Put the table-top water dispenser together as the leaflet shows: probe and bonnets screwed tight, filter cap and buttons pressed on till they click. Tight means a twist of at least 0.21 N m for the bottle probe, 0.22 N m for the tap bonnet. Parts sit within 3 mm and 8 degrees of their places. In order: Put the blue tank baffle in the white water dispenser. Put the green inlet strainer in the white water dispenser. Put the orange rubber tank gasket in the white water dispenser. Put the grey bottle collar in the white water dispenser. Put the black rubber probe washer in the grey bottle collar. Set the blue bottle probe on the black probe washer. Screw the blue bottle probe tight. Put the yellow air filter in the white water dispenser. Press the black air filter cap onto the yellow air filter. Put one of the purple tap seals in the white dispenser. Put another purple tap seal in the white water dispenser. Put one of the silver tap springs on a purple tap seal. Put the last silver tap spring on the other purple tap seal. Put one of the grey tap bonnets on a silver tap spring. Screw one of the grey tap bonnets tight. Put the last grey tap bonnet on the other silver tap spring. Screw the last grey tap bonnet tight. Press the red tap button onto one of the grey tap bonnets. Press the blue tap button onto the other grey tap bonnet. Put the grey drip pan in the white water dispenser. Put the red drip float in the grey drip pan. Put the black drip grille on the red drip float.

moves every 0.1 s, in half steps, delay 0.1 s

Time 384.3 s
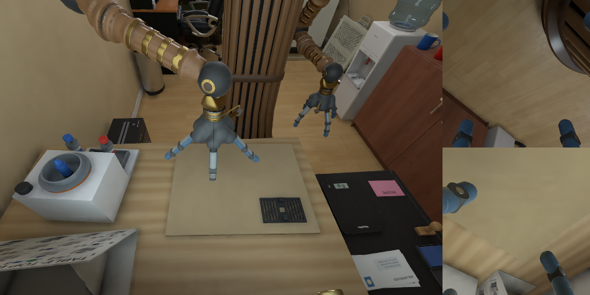C549 R502638352500600491501491400115t500427679i640500662m500562679r354500658e413537409 L635686463511599501403510476196t500610679i610500679m500390679r390500679e611609565

R601526476504498500500t500511500m500487500e585530437
R601526476504498500500t500512500m500487497e586530443
R601528476504498500500t500512500m500487492e592530448
R599528476t500513500m500488488e594530454
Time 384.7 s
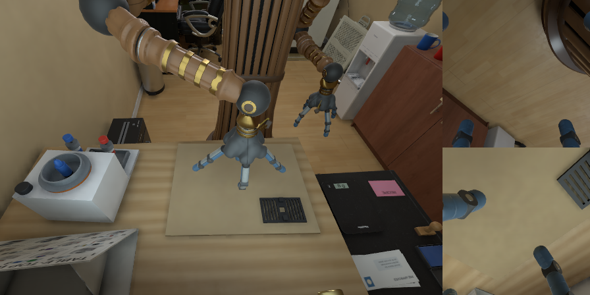C549 R525645346500600496503496400087t500440679i640500662m500546678r354500658e433544395 L635686463511599501403510476196t500610679i610500679m500390679r390500679e611609565

R599528476502500498500t500513499m500488486e594528460
R599528474504500498500t500513494m500489491e595528466
R595530476504498500500t500513489m500489496e601530470
R589530480t500511487m500492499e595526478
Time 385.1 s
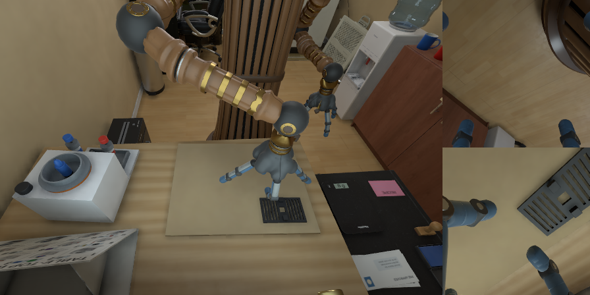C549 R547652341500600500503500400056t500456676i640500662m500532664r354500658e454550385 L635686463511599501403510476196t500610679i610500679m500390679r390500679e611609565

R573528483t500511489e579522485
R553524488498500498500t500510494e556518492
R528516493t500508497
R508506498t500505500
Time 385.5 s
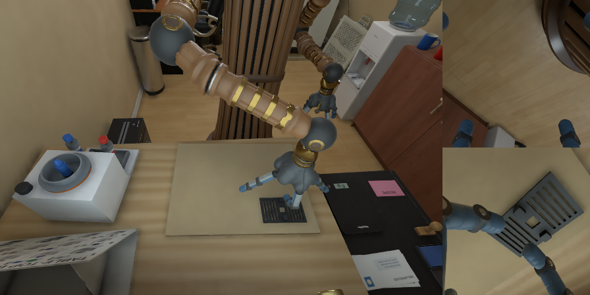C549 R562658337499600501503501400035t500470663i640500662m500525663r354500658e473555382 L635686463510599501403510476196t500610679i610500679m500390679r390500679e611609565

Rt500501501m500499499
Rt500497500i504500497m500491495r501500501
Rt500502499i505500496m500499500r500500499
Rt500503499m500501501
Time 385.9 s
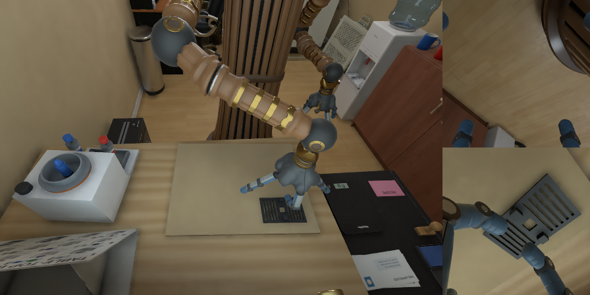C549 R562658337500600500503500400030t500472663i642500662m500521661r355500658e474556382 L635686463510599501403510476196t500610679i610500679m500390679r390500679e611609565

Ri503500497
Rr495500496
R498498502i502500498r495500496
Ri504500496
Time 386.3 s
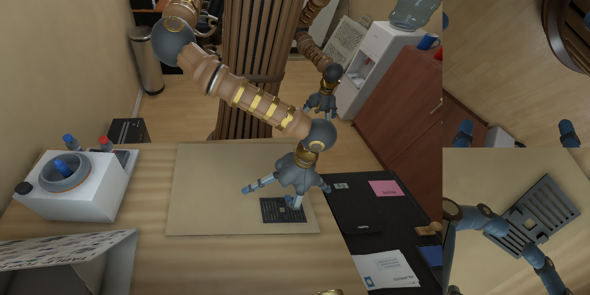C549 R562658337500600500504500400029t500475663i643500660m500524663r358500661e474556382 L635686463510599501403510476196t500610679i610500679m500390679r390500679e611609565

hold
Ri504500496
R500500502i504500496
R500512502
R500524502i503500497
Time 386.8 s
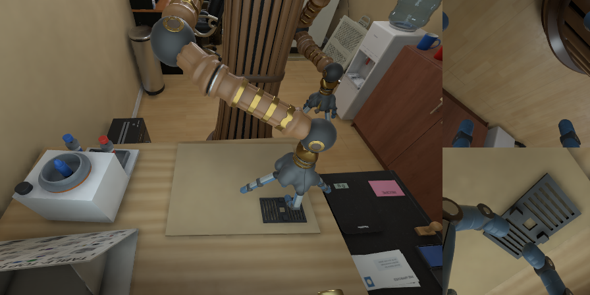C549 R562658337500600500504500400029t500475663i643500660m500524663r354500658e473556382 L635686463510599501403510476196t500610679i610500679m500390679r390500679e611609565

R500534502
R500542502
R500546502e516522505
R500542502i503500497
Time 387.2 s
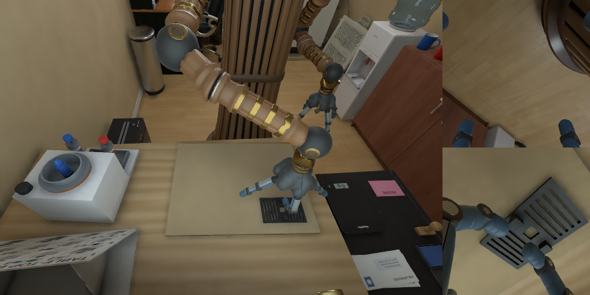C549 R562666337500600500504500400029t500475663i642500661m500524663r354500658e476561383 L635686463510599501403510476196t500610679i610500679m500390679r390500679e611609565

R500532502
R498522502
R498510502i503500497
hold
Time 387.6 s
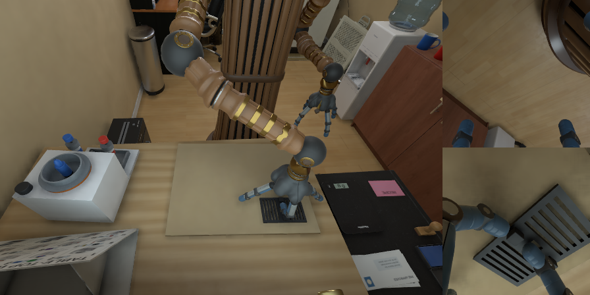C549 R562674337500600500504500400029t500475663i641500662m500524663r354500658e478564384 L635686463510599501403510476196t500610679i610500679m500390679r390500679e611609565

Ri503500497
Ri505500495
Rt500505500m500495500
hold
Rt500505500m500495500
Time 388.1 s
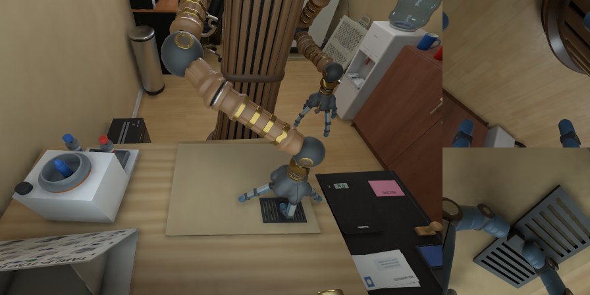C549 R562674337500600500504500400028t500476663i640500663m500524663r354500658e478565384 L635686463510599501403510476196t500610679i610500679m500390679r390500679e611609565

Rt500505500m500495500
Rt500505500m500495500
Rt500505500m500495500
Rt500502500m500495500
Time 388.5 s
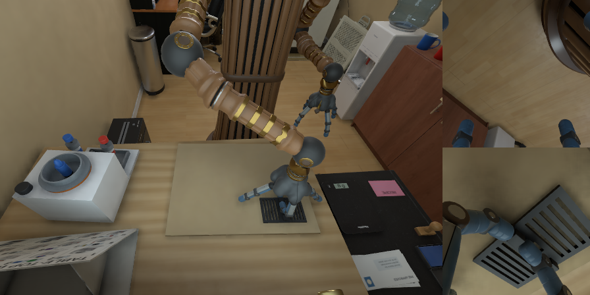C549 R562674337500600500504500400015t500483663i640500663m500517663r354500658e478565384 L635686463510599501403510476196t500610679i610500679m500390679r390500679e611609565

Rt500502498i505500496m500495497r501500501
Rt500507494i502500499m500489491r504500503
Rt500511491i497500502m500484486r508500507
Ri492500506m500484486
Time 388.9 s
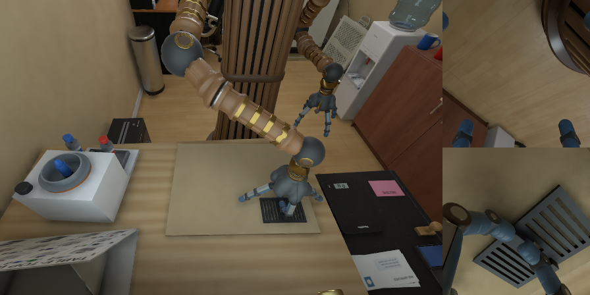C549 R562674337500600500504500400011t500484662i642500661m500515663r357500660e478565384 L635686463510599501403510476196t500610679i610500679m500390679r390500679e611609565

Rt500511492i492500506m500484487r508500506
Ri492500506m500484488r508500506
Ri492500505r508500506
Ri492500505r508500505
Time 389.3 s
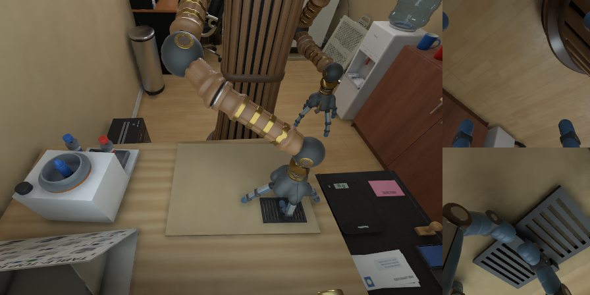C549 R562674337500600500504500400010t500485662i633500668m500515662r366500667e478565384 L635686463510599501403510476196t500610679i610500679m500390679r390500679e611609565

R496490502i492500505r507500504
R492478506i492500504r503500502
R475470515r505500503
R453470526i496500502r506500503e444480504
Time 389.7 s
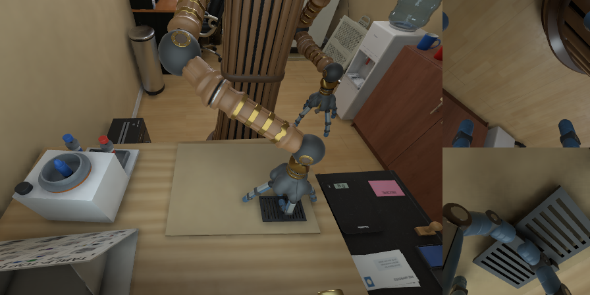C549 R561672338500600500504500400010t500485662i622500674m500515662r372500672e476564384 L635686463510599501403510476196t500610679i610500679m500390679r390500679e611609565

R429472535i495500502r503500502e422480511
R416476543i495500502r503500501e407482520
R408482548502502500500r503500501e405484526
R406482548r502500501e407484532
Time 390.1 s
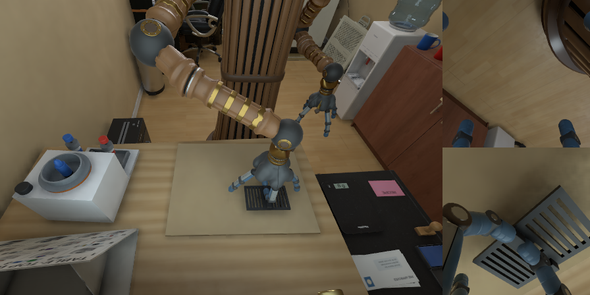C549 R545666346500600499503499400010t500485662i617500676m500515662r378500675e459559387 L635686463510599501403510476196t500610679i610500679m500390679r390500679e611609565

R406486548r503500501e408486538
R406486546502500500500r504500501e410484542
R406488546504502500500r503500501e414482545
R406488546r503500501e418482549
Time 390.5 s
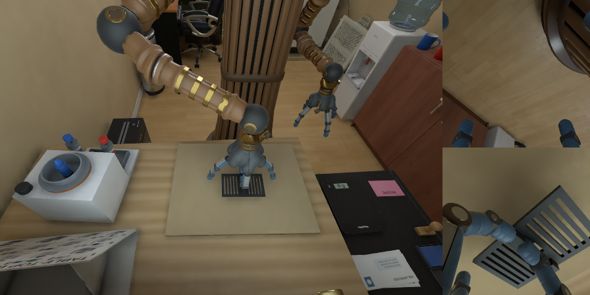C549 R524663356501600500503500400010t500485662i616500677m500515662r383500676e437556395 L635686463510599501403510476196t500610679i610500679m500390679r390500679e611609565

R406490546e420482555
R406490546502502500500e422478559
R406492546e425476561
R406492544e431478563
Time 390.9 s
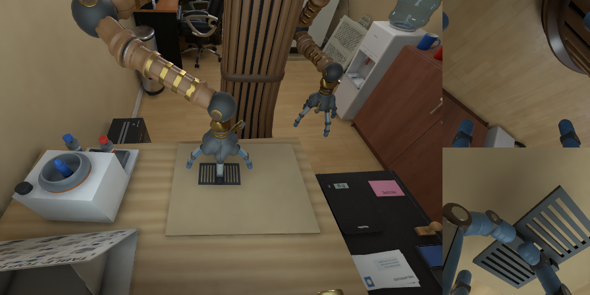C549 R502661366501600501501501400010t500485662i616500677m500515662r384500677e419551408 L635686463510599501403510476196t500610679i610500679m500390679r390500679e611609565

R406492544e433474567
R406492544502502500500e437470570
R406492544e441470574
R406492544e445468576
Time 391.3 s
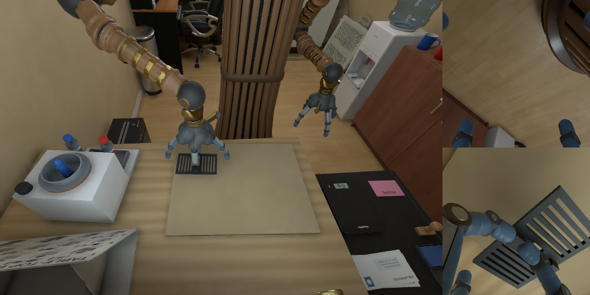C549 R481660376502600501500501400010t500485662i616500677m500515662r384500677e403545424 L635686463510599501403510476196t500610679i610500679m500390679r390500679e611609565

R406492542502502500500e449468578
R406494540e455470578
R406494540e461468576
R406494540e465466577
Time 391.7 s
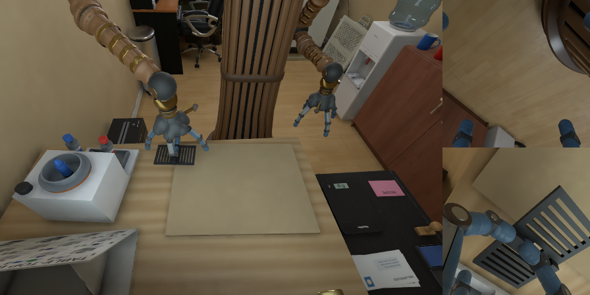C549 R460659385502600502500502400010t500485662i616500677m500515662r384500677e391539442 L635686463511599501403510476196t500610679i610500679m500390679r390500679e611609565

R404494540502502500500e471470575
R404494538e475468573
R402496536e479470571
R402496536502502500500e483472567
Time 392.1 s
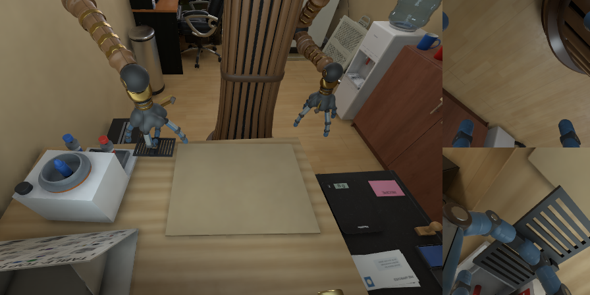C549 R438658393502600502499502400010t500485662i616500677m500515662r384500677e384531459 L635686463511599501403510476196t500610679i610500679m500390679r390500679e611609565

R403498534e488474560
R403496530e490476560
R401498526e492482556
R399500520500502500500e494486544
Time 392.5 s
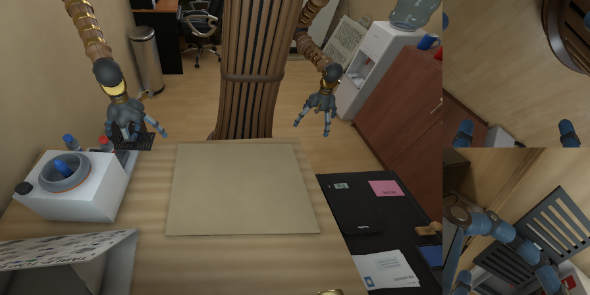C549 R416658400503600503498503400010t500485662i616500677m500515662r384500677e381526473 L635686463511599501403510476196t500610679i610500679m500390679r390500679e611610565

R404502510
R410504496
R433506481
R459506468
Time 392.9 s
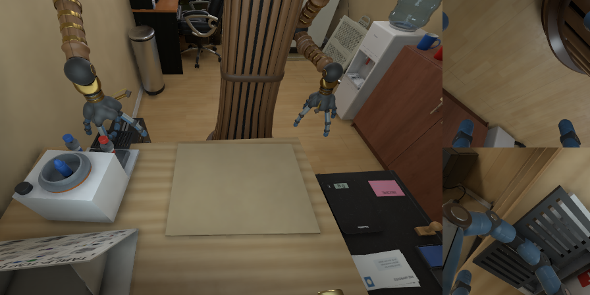C549 R394659401504600503497504400010t500485662i616500677m500515662r384500677e381525481 L635686463511599500403510476196t500610679i610500679m500390679r390500679e611610565

R483504471e503508474
Le500498500
hold
hold
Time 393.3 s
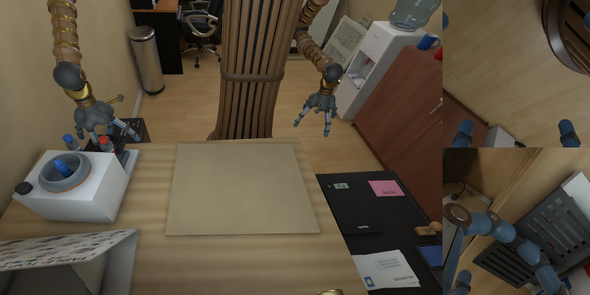C549 R391661396503600504497504400010t500485662i616500677m500515662r384500677e381527477 L635686463511599501403510476196t500610679i610500679m500390679r390500679e611609565

R500494502
hold
hold
R504500500
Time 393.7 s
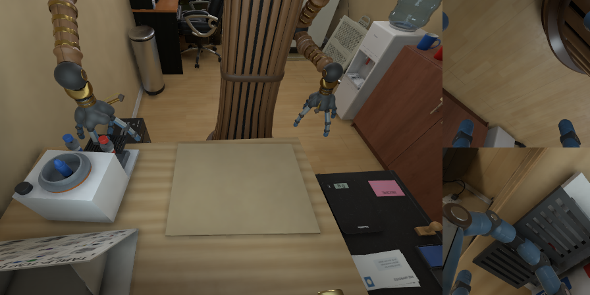C549 R391660397503600503497504400010t500485662i616500677m500515662r384500677e381528477 L635686463511599501403510476196t500610679i610500679m500390679r390500679e611610565

hold
hold
R502496500
R503502482
R502508462e506516460
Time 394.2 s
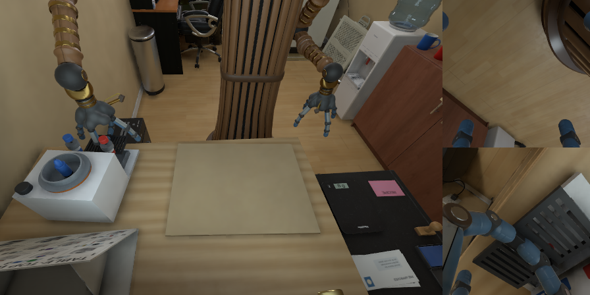C549 R391661396503600503497504400010t500485662i616500677m500515662r384500677e381528477 L635686463511599501403510476196t500610679i610500679m500390679r390500679e611610565

R502510454e508518450
R502510456500498500500e508518458 Le500504500
R501512466
R501510478
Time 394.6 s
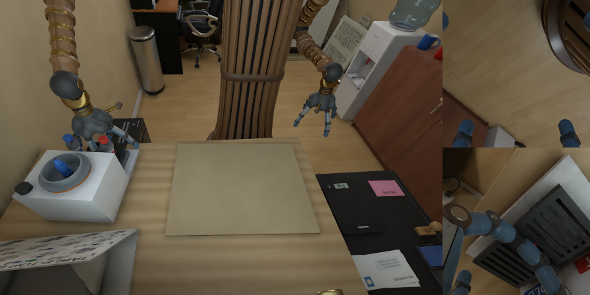C549 R391663387503600504498504400010t500485662i616500677m500515662r384500677e383531468 L635686463511599501403510476196t500610679i610500679m500390679r390500679e611609565

R500512492
R502516498
R500508498
R498502498
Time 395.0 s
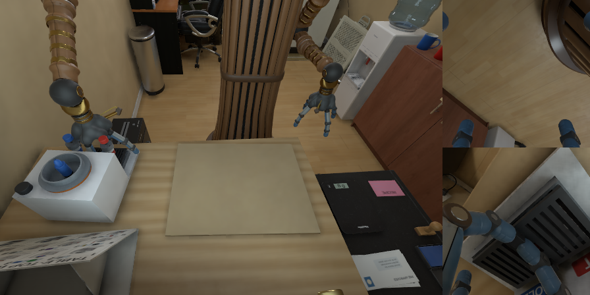C549 R391667384503600504498504400010t500485662i616500677m500515662r384500677e383535465 L635686463511599501403510476196t500610679i610500679m500390679r390500679e611610565

R498504498498500502500
R500508500498500504500
R502510504496500504500
R504510504496498502500
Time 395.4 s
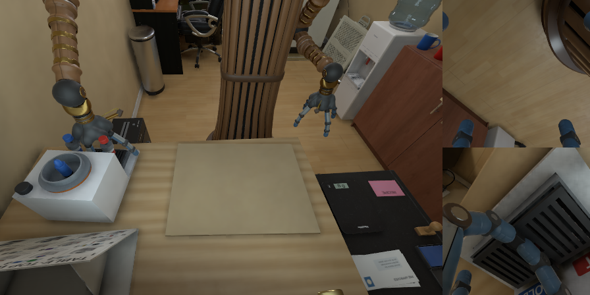C549 R390668383501600501498501400010t500485662i616500677m500515662r384500677e383535466 L635686463511599501403510476196t500610679i610500679m500390679r390500679e611610565

R502506504498500500500
R502500502500500500500
R502498502
hold
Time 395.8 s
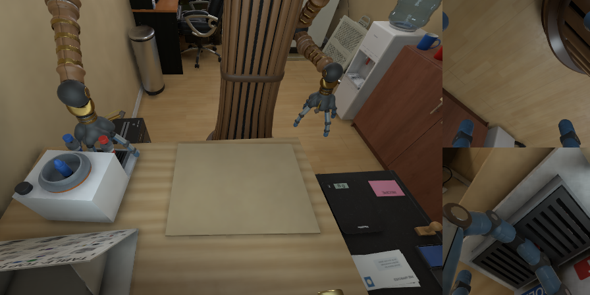C549 R390670383500600498498498400010t500485662i616500677m500515662r384500677e383536467 L635686463511599501403510476196t500610679i610500679m500390679r390500679e611610565

hold
Rt500508495m500488492
Rt500502499m500496498
Rt500499500m500501500
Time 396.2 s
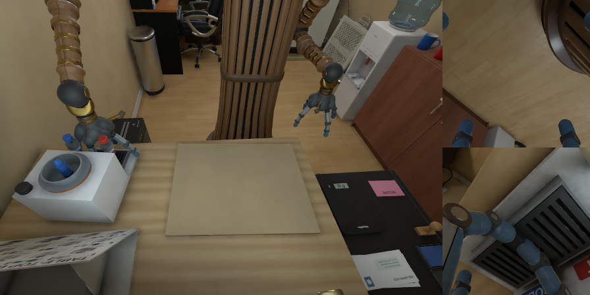C549 R390670383500600499498499400010t500485662i616500677m500515662r384500677e383536467 L635686463511599501403510476196t500610679i610500679m500390679r390500679e611610565

Rt500499500
Rt500498499m500502499
Rt500498499m500502499
Rt500495499i507500497m500506500r493500497
Rt500494500i518500490m500507501r482500490
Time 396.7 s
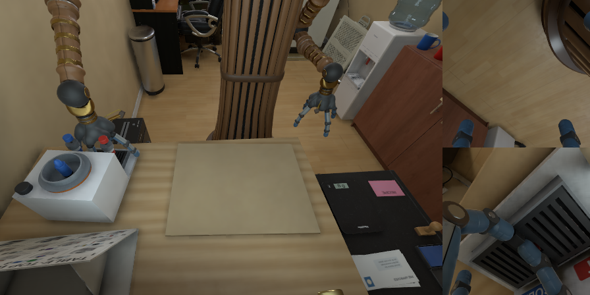C549 R390670383500600499498499400016t500482662i616500677m500517661r384500677e383536467 L635686463511599501403510476196t500610679i610500679m500390679r390500679e611610565

Rt500496501i520500488m500508502r480500488
Ri519500488m500507502r481500488
R502496500i513500491r487500491
R502482500i510500492m500505503r490500492
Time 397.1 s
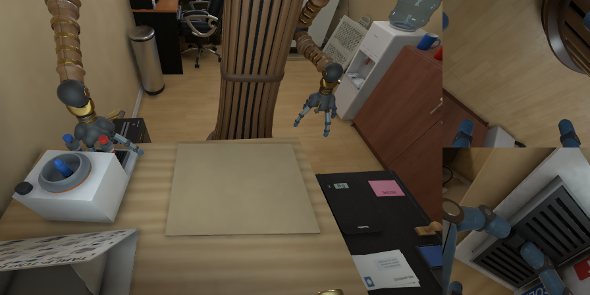C549 R390669384500600499498499400026t500477663i638500664m500522661r362500664e383536467 L635686463511599501403510476196t500610679i610500679m500390679r390500679e611610565

R502468502m500504503e498478500
R502458502i504500496m500499501e496468506
R502458502m500497499r498500498e496472506 Le500502500
R502472504i503500497e498484506
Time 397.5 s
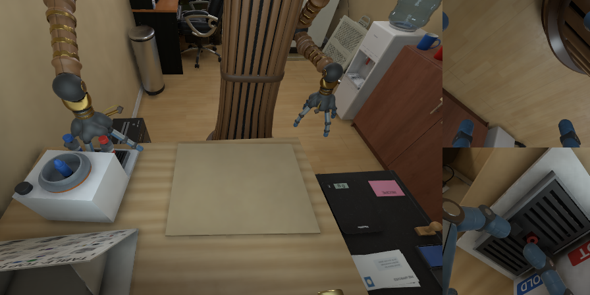C549 R390663383499600499498499400029t500477663i642500661m500526664r355500658e382531468 L635686463511599500403510476196t500610679i610500679m500390679r390500679e611610565

Re500494500 Le500494500
hold
Ri503500497m500499500
R504498504i503500497
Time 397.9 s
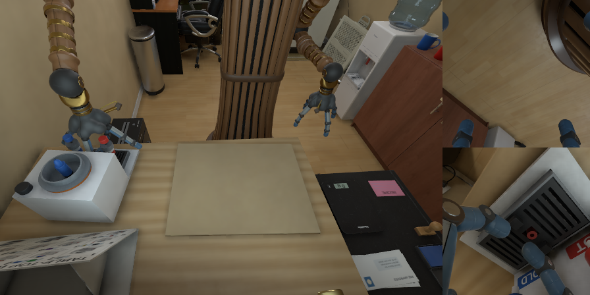C549 R390660383500600499498499400027t500477663i640500663m500524663r354500658e382529468 L635686463511599501403510476196t500610679i610500679m500390679r390500679e611610565

R503486518i503500497
R503474536t500496500i507500494m500504500
R502462556t500491500m500509500
R503456568t500488504i507500494m500515506e494454562
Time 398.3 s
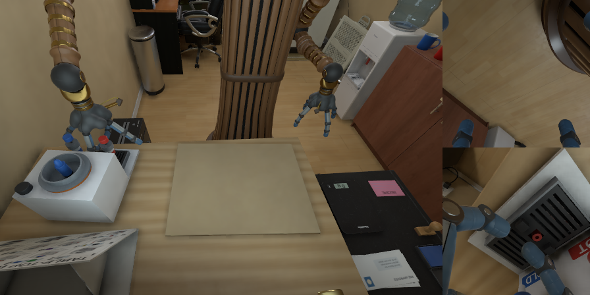C549 R391657389499600499498499400030t500475663i641500662m500524663r354500658e382527472 L635686463511599501403510476196t500610679i610500679m500390679r390500679e611610565

R503454572t500484512m500517513e498450562
R505456570t500484515m500515513e500456562 Le500502500
R506464558t500487511m500514510e502468552
R502472540m500508505e503474534
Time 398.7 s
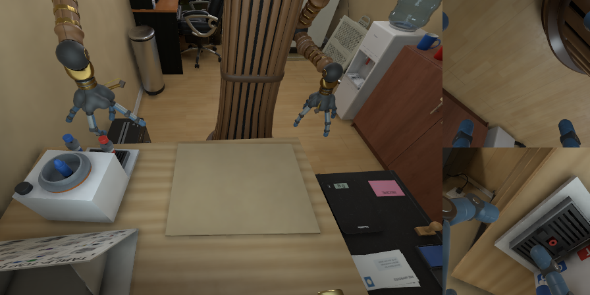C549 R391647404499600498498498400068t500456676i646500658m500543675r354500658e381516486 L635685463511599500403510476196t500610679i610500679m500390679r390500679e611610565

R501490520t500497501
hold
R502500500t500498500
hold
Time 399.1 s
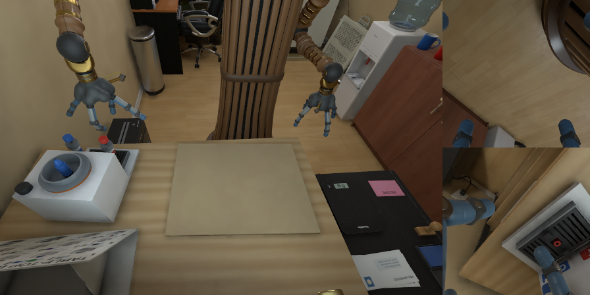C549 R391645407500600499498499400079t500451678i646500658m500550679r354500658e381513491 L635686463511599500403510476196t500610679i610500679m500390679r390500679e611610565

hold
hold
R502496502
hold
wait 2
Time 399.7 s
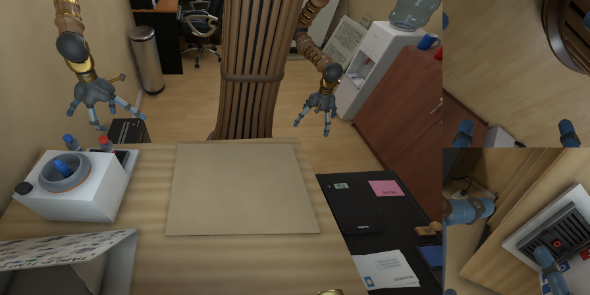C549 R391645408500600499498499400080t500450679i646500658m500550679r354500658e381512491 L635686463511599501403510476196t500610679i610500679m500390679r390500679e611610565

hold
hold
hold
hold
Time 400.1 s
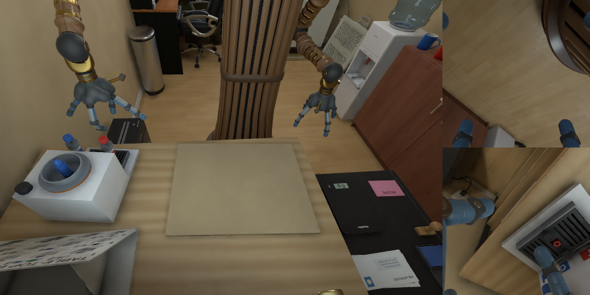C549 R391645408500600499498499400080t500450679i646500658m500550679r354500658e381512491 L635686463511599501403510476196t500610679i610500679m500390679r390500679e611610565

hold
hold
hold
hold
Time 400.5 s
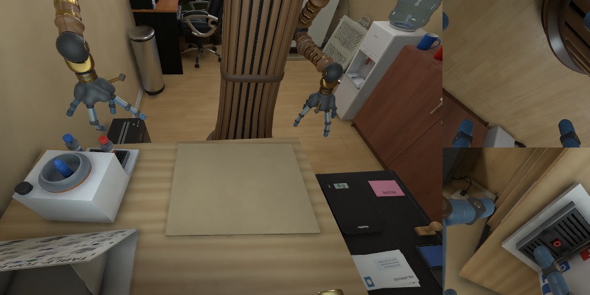C549 R391645408500600499498499400080t500450679i646500658m500550679r354500658e381512491 L635686463511599501403510476196t500610679i610500679m500390679r390500679e611610565

done
